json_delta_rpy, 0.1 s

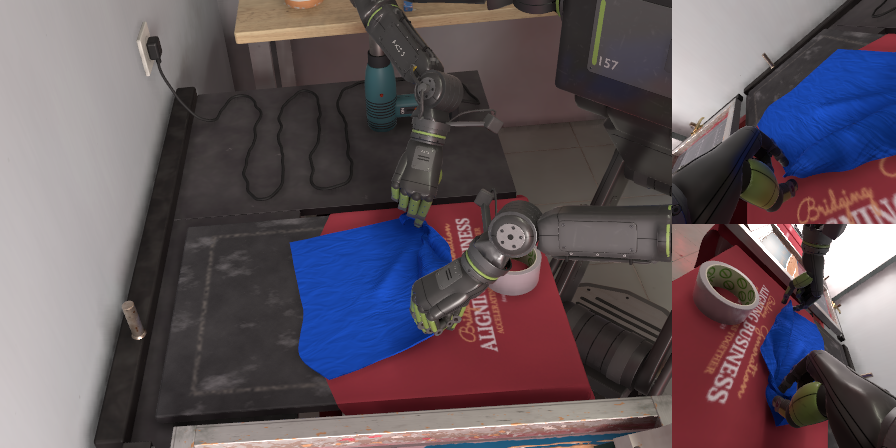R 368 -226 33, 7 -15 -99, 88 48 -1, 0, tips 17 39 123, 17 58 125, 7 45 63, -10 43 56, -22 42 51. L 542 -49 30, 0 0 -100, -75 66 0, 10, tips 16 -29 124, 16 -64 125, 7 -43 67, -10 -40 59, -21 -39 54. Camera 1164 428 946, -50 -55 -66, -68 72 -8

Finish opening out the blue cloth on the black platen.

{"left": {"grip": 0.31, "middle": {"middle_x": 0.0, "middle_y": 1.0, "middle_z": 0.7}, "ring": {"ring_x": 0.2, "ring_y": 0.3, "ring_z": 1.0}}}
